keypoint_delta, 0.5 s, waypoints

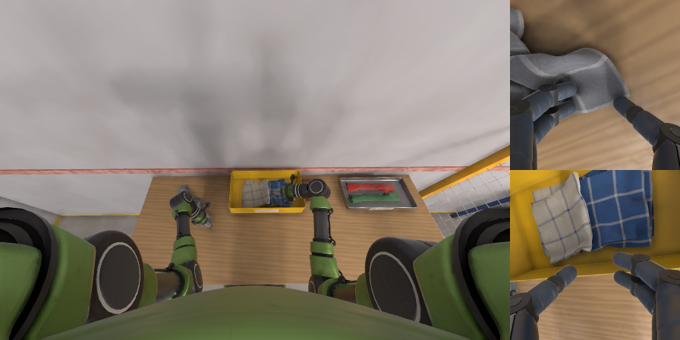R 130 805 343, -25 94 21, 96 28 -9, 39, tips 0 -29 146, 12 28 147, -12 28 147. L -282 961 252, -2 100 1, 82 2 -57, 40, tips 0 29 145, 12 -28 147, -12 -28 146. Base. Head 0 58. Camera 978, 0 85 53, 100 0 0

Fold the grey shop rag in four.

R500500500t500500500i500500500m500499500 L502503499471499521525500483t500482496i500515496m500515497 B500500500
